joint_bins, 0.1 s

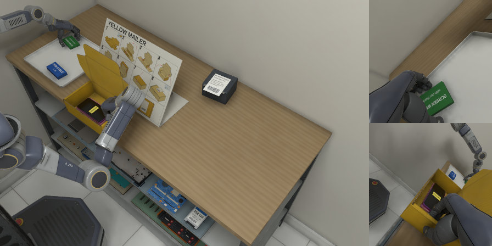R joints 24 43 -39 80 69 -105 -72, 460 -88 920, -1 5 -100, -25 97 5, 4, tips 15 33 124, 20 53 125, 4 52 125, -13 51 121, -28 88 110. L joints 66 76 -92 51 94 -44 -22, 594 515 889, 2 0 -100, -100 3 -2, 68, tips 15 -5 124, 21 -89 126, 4 -89 126, -13 -89 121, -28 -91 109. Torso joints 597. Base. Camera 95 -957 2011, 41 48 -78, 76 -65 0

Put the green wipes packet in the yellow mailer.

128 128 128 128 128 128 128 0 128 128 128 128 128 128 128 128 128 128 128 128 128 128 128 128 128 128 127 128 128 127 177 128 129 128 128 128 128 128 128 128 128 128 128 128 128 128 128 128 128 128
